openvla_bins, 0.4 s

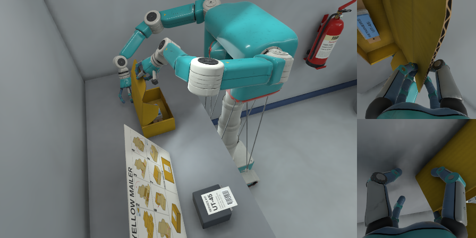R -270 -115 1252, 22 91 35, 21 31 -93, 79, tips 0 -46 123, 46 0 123, 0 47 123, -46 0 123. L -174 -193 985, -64 35 68, -46 53 -71, 7, tips 0 14 121, 4 0 123, 0 -7 123, -15 0 121. Base. Camera 891, -6 -66 -75

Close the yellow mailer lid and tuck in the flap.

128 128 128 128 128 128 161 128 128 128 128 128 128 128 128 128 128 128 128 135 131 135 107 89 165 0 128 128 128 128 128 128 128 128 128 128 128 129 128 128 128
